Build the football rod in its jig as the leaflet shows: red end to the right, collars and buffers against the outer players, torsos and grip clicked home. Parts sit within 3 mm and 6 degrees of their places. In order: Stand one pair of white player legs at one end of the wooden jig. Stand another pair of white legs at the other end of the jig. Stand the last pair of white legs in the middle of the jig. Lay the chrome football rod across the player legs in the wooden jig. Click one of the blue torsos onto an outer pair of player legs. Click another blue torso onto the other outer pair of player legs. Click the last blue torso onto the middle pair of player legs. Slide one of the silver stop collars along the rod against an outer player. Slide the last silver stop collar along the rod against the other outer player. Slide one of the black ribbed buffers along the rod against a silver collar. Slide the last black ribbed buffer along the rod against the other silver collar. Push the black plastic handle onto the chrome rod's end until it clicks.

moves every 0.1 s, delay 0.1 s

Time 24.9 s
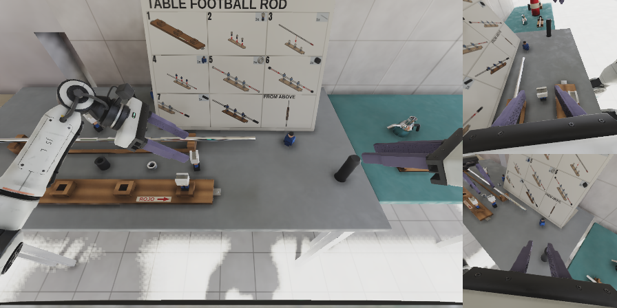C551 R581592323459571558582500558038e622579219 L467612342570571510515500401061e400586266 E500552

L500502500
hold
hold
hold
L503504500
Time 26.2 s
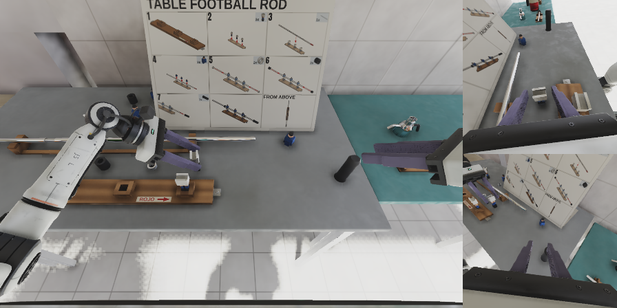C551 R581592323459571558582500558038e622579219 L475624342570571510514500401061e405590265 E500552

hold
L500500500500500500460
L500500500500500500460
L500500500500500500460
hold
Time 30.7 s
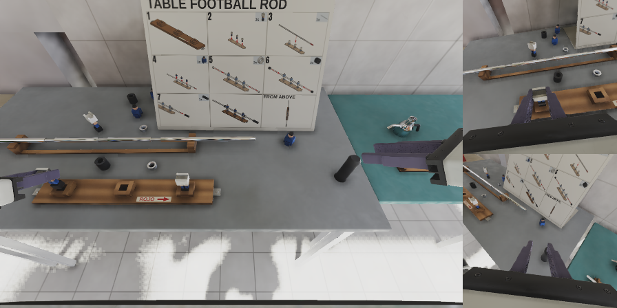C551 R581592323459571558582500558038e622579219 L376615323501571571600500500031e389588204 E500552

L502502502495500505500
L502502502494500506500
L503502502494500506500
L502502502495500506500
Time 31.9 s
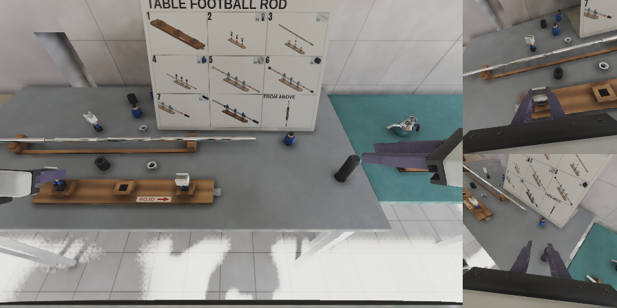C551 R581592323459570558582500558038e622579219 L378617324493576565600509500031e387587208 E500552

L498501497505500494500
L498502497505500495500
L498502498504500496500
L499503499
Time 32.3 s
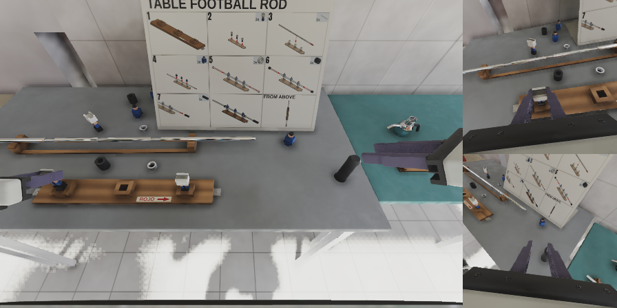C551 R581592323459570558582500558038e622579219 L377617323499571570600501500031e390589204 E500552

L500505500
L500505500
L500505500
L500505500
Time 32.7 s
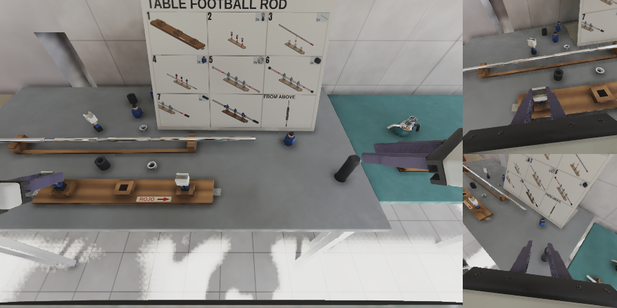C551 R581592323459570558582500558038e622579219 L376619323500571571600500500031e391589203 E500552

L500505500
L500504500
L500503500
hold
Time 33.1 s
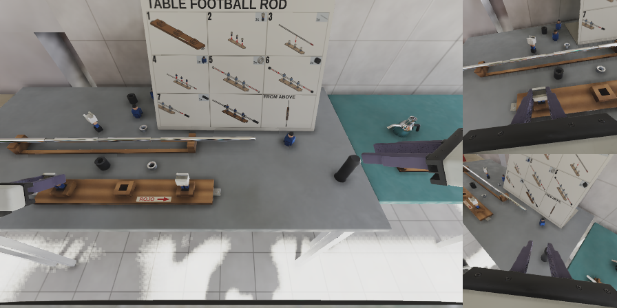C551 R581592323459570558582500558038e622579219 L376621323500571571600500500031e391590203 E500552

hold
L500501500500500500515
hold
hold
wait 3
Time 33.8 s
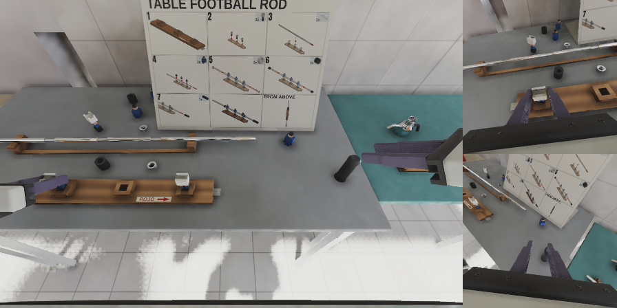C551 R581592323459571558582500558038e622579219 L376622323500571571600500500046e392590203 E500552

L500498500
L500495498
L500491496
L501485494
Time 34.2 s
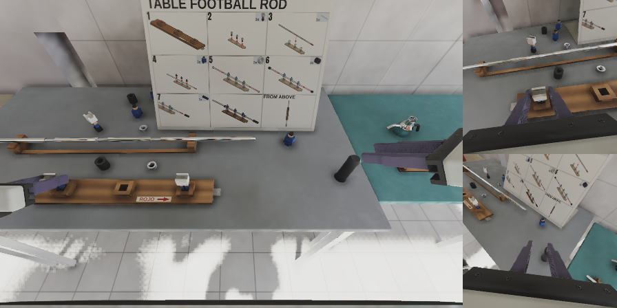C551 R581592323459571558582500558038e622579219 L376620322500571571600500500046e391589202 E500552

L500479493500499500500
L500472497499497500500
L500467504499496500508
L499463514499493499500
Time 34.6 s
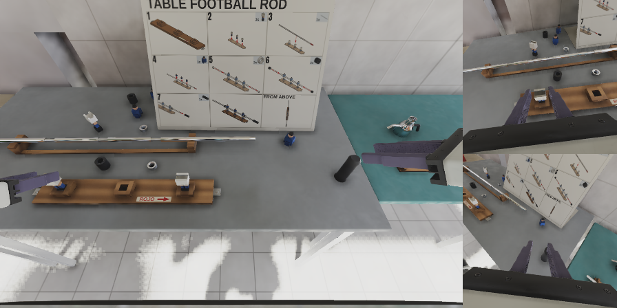C551 R581592323459570558582500558038e622579219 L377609321498571571600500503046e388587204 E500552

L499460521498491499500
L500458526498490499500
L500460529498489499500
L500465531498488499500
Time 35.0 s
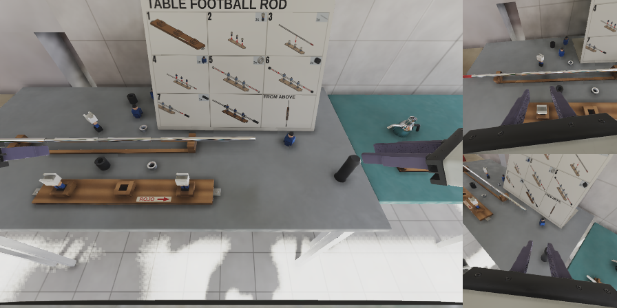C551 R581592323459571558582500558038e622579219 L376592330489573568598499517054e376578222 E500552

L500472532498487499500e483469548
L500482533498486498500e493477548
L499489535498486498500e503486549
L499496538498485499500e515497554
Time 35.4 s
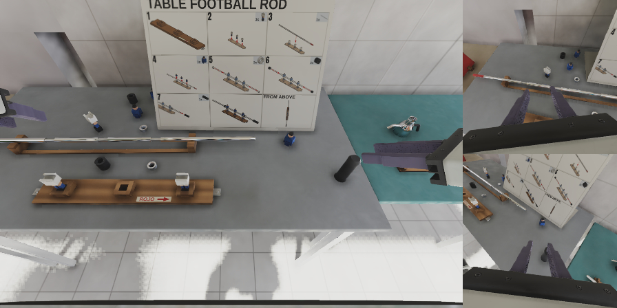C551 R581592323459571558582500557038e622579219 L376581345476576561593498538054e372567244 E500552

L501502542498485498500e522500555
L503510542498485498500e520493548
L504517539498485499500e517487540
L503526535499487499500e517490532
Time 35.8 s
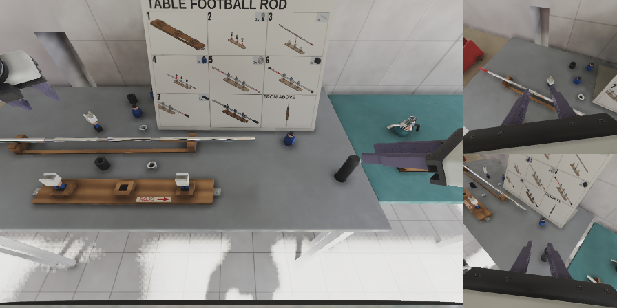C551 R581592323459571558582500557038e622579219 L375583362465579550581499559054e381563266 E500552

L503535532499489499500e518494527
L503542530499490499500e519494525
L504544528499490499500e521493525
L504541525499491499500e522492524
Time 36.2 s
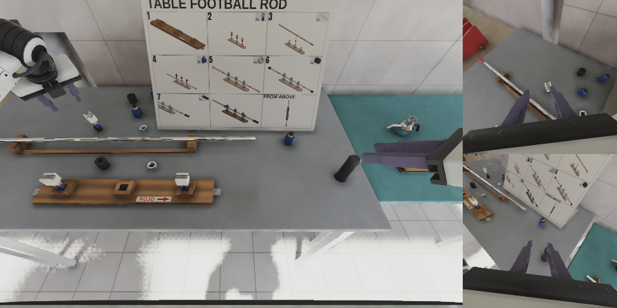C551 R581592323459571558582500558038e622579219 L375599375457581540568500573054e390559278 E500552

L504536522500493499500e523494523
L504526516500495499500e519494517
L504517510500497499500
L504509506
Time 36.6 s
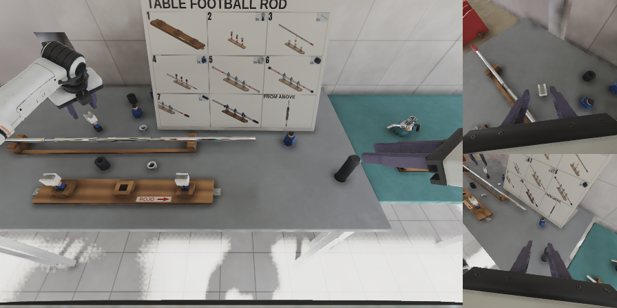C551 R581592323459571558582500558038e622579219 L375612383453582533559501581054e398556287 E500552

hold
L502502501
hold
L501501500
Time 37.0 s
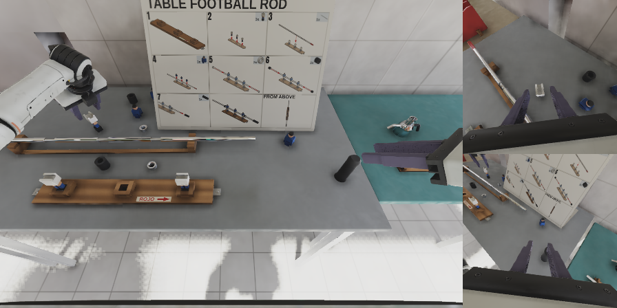C551 R581592323459570558582500558038e622579219 L376613384453582533559500581054e399557287 E500552

hold
hold
L498505501
L496510502
L494515503
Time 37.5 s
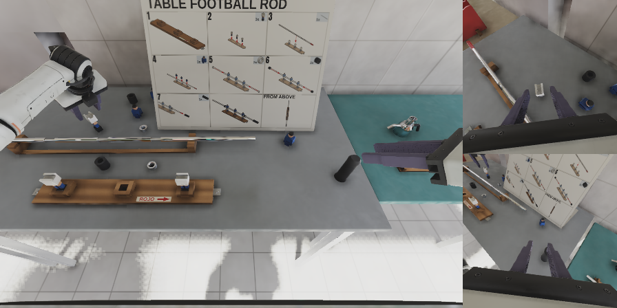C551 R581592323459570558582500558038e622579219 L376615385454582534559500581054e400557287 E500552

L492518505
L492518505e507498504
L494515505501501500500
L496509503
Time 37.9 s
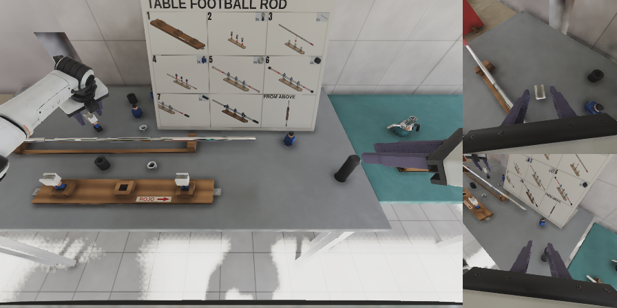C551 R581592323459571558582500558038e622579219 L372622386454582534559500581054e403557289 E500552

L497506501
L499503501
hold
hold
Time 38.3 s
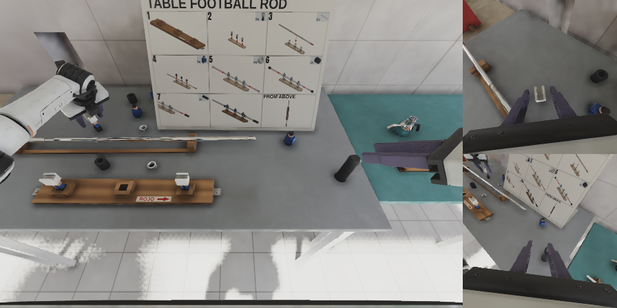C551 R581592323459571558582500558038e623579219 L372625387454582534560500580054e404558290 E500552

L500500500500500500460
L499500500500500500460
L500500500500500500460
hold
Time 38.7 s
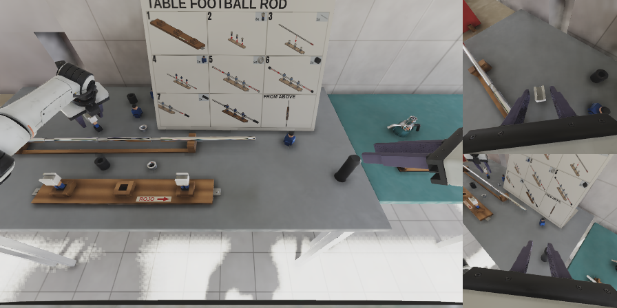C551 R581592323459571558582500558038e623579219 L371625387454582534560500580048e404558290 E500552

L500500500500500500460
L500500500500500500473
L500499500
L500496500
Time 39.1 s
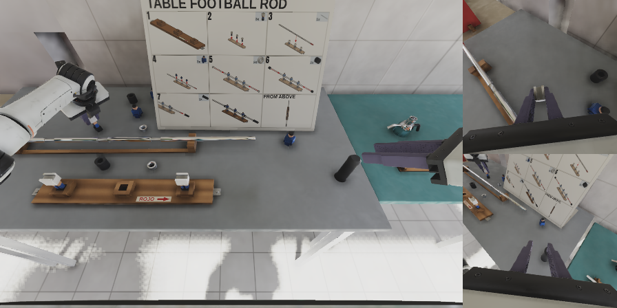C551 R581592323459571558582500558038e623579219 L372625387454582534560500580023e404558290 E500552

L500492500
L502488499500503499500
L505485499499506498500
L507486497499509497500
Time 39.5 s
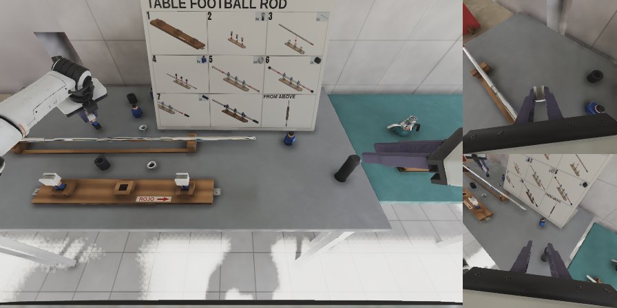C551 R581592323459570558582500558038e623579219 L373620387457583536563499578023e400556288 E500552

L510486496499513497500
L513488495499516496500
L515490494499517495500
L515491494498518495500
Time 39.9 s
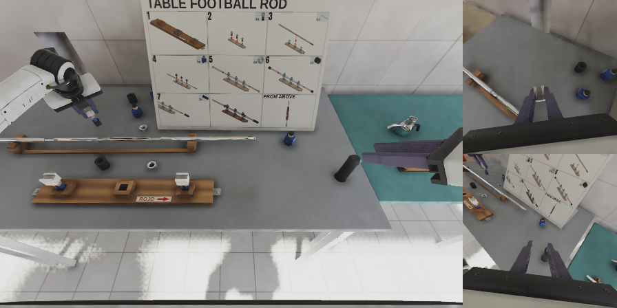C551 R581592323459570558582500558038e623579219 L378614385470585544579496561023e390555281 E500552

L515491494498518495500
L515491494499518495500
L515491493499518495500
L515490493499518495500
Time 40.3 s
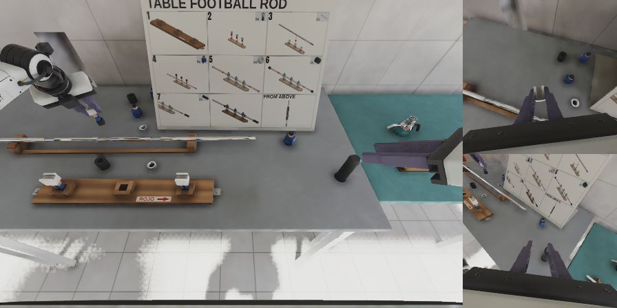C551 R581592323459570558582500558038e623579219 L385610382489587547592491537023e384554275 E500552

L515490493498518495500
L514491492499517495500
L515492491500517495500
L515494489500518496500
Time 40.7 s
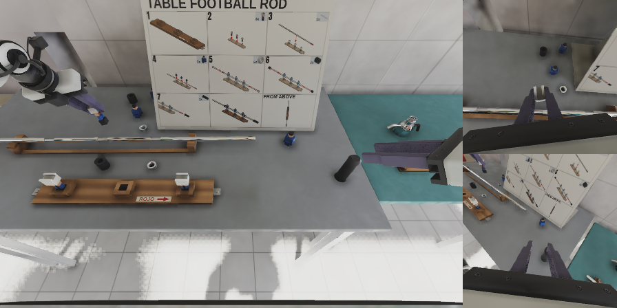C551 R581592323459570558582500558038e622579219 L391606378508588547598485511023e381553272 E500552

L515496488501518496500
L514497487502518496500
L514496487502518496500
L515497486502518496500
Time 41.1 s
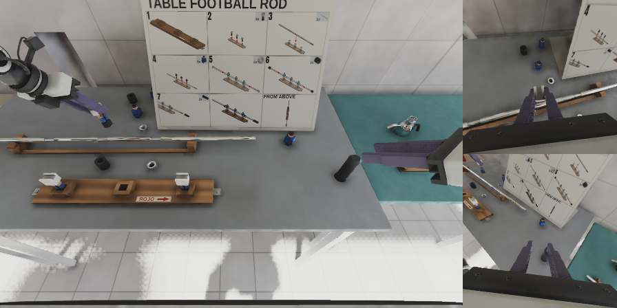C551 R581592323459570558582500558038e623579219 L398604373526586544596479483023e378553268 E500552

L514497485502518496500
L514497484502518496500
L513497482502518497500
L513497481503518498500
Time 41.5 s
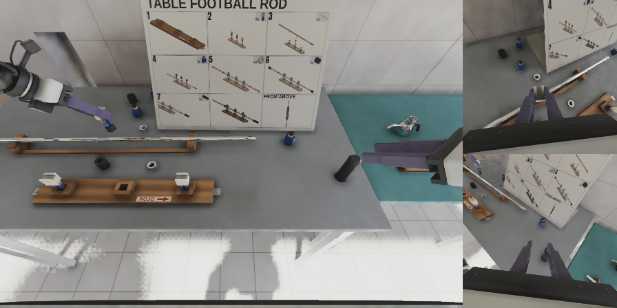C551 R581592323459570558582500558038e623579219 L404603365542583538587475457023e377554265 E500552

L513498480504518498500
L513498479504518498500
L512498478504518498500
L512499477505518499500
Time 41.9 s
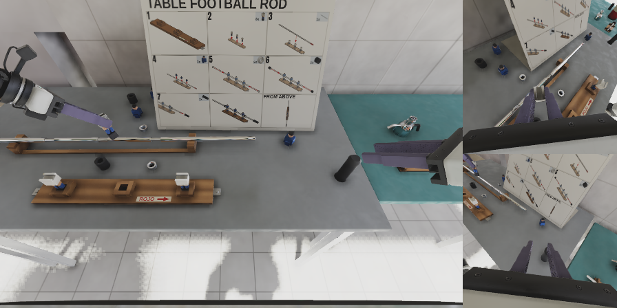C551 R581592323459570558582500558038e623579219 L410602356554579530571477433023e374555261 E500552

L512501476505518500500
L511502475504518501500
L511505473504518501500
L510507472504517502500
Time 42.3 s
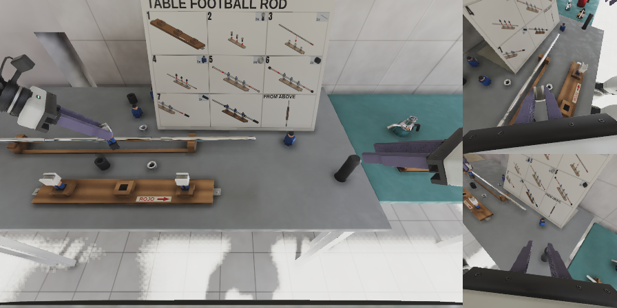C551 R581592323459570558582500558038e622579219 L415603345559578520550484415023e372555256 E500552

L510508472504517503500
L510508472504518503500
L510508471504518503500
L509508472505517503500
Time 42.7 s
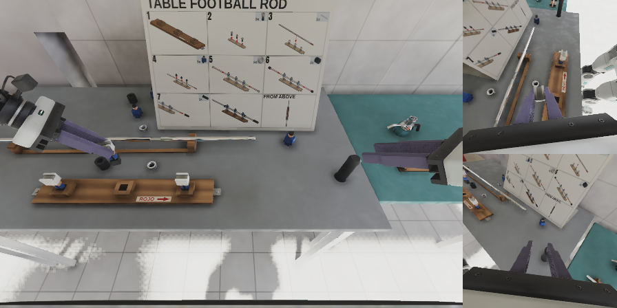C551 R581592323459571558582500558038e623579219 L419606332559580510526492404023e370554251 E500552

L508509473504517502500
L507510477503515502500
L506511482503512502500
L504512488502507501500
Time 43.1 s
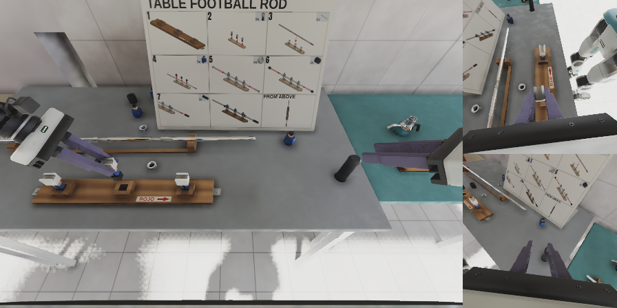C551 R581592323459571558582500558038e623579219 L423611322558582501504499400023e368554248 E500552

L502512493501504501500
L501510496
L500506499
L500503500
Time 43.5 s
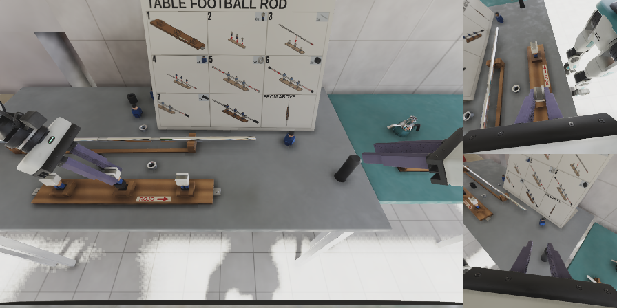C551 R581592323459571558582500558038e623579219 L423615320557582500500500400023e368555247 E500552

hold
hold
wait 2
L500500500501500501500
L501501500503500503500
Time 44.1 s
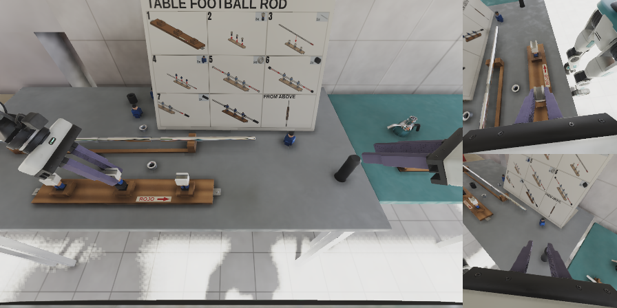C551 R581592323459571558582500558038e623579219 L423615320557582500500500400023e368555247 E500552

L501502499505500505500
L502502498506500506500
L502502498506499506500
L501501498505499506500
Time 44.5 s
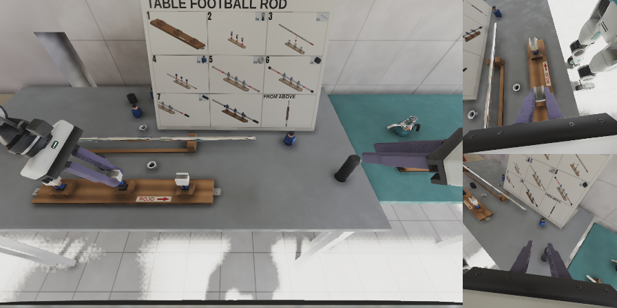C551 R581592323459570558582500558038e623579219 L424616319549587508500509400023e367552243 E500552

L501501499504500504500
L501502500
L501503499
L502502498
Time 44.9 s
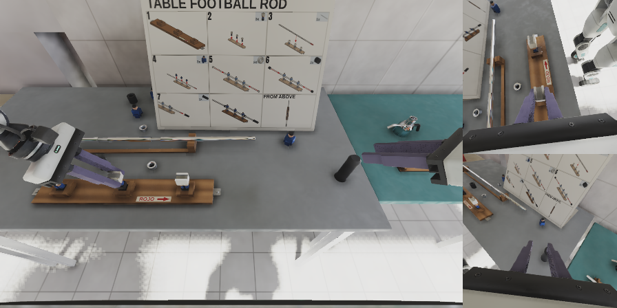C551 R581592323459571558582500558038e623579219 L425617319546588511500512401023e366551242 E500552

L502500498499500500500
L499500500497500498500
L498501502495500495500
L498501503494500494500
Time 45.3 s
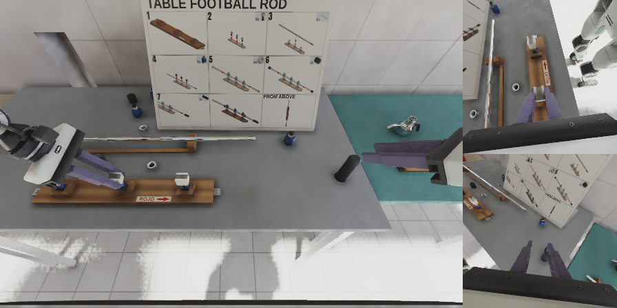C551 R581592323459570558582500558038e622579219 L425618319549587507500508400023e367552243 E500552

L497500503495500495500
L498500503495500495500
L498501502496500496500
L499503501
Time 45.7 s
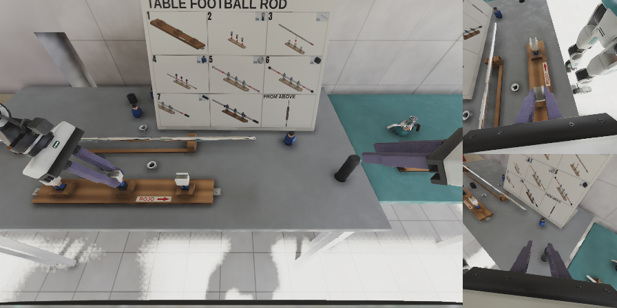C551 R581592323459571558582500558038e623579219 L424618320556583501500500400023e369555247 E500552

L500503500
L500504500
L500505500
L500506501
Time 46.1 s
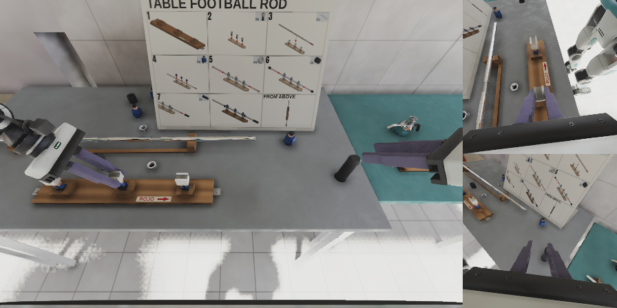C551 R581592323459571558582500558038e623579219 L424620320556583501500500400023e369556247 E500552

L500506501
L500505501
hold
L499502501
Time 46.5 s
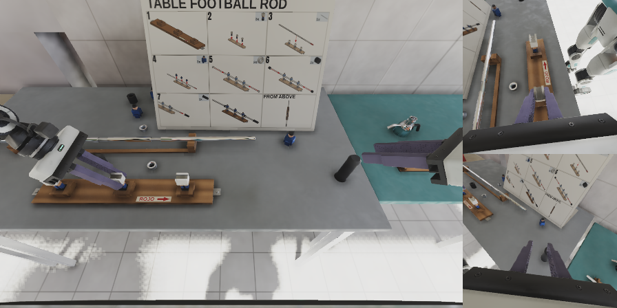C551 R581592323459570558582500558038e623579219 L424622320556583500500500400023e369557247 E500552

hold
hold
L500500500500500500500
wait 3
L500500500500500500515
hold
